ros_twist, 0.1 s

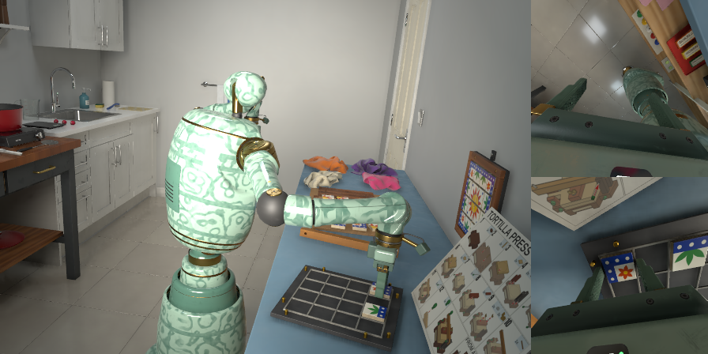R 239 -691 32, 1 0 -100, -75 -66 0, 59. L 320 340 166, 0 0 -100, 0 -100 0, 110. Base. Camera -489 -1419 569, 44 86 -26, 90 -44 7

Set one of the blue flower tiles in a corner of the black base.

right_twist: {linear: {x: 0.000, y: 0.000, z: 0.000}, angular: {x: 0.00, y: 0.00, z: 0.00}}
right_gripper: {position: 0.064}
left_twist: {linear: {x: 0.000, y: 0.000, z: 0.000}, angular: {x: 0.00, y: 0.00, z: 0.00}}
left_gripper: {position: 0.110}
cmd_vel: {linear: {x: 0.000, y: 0.000}, angular: {z: 0.00}}
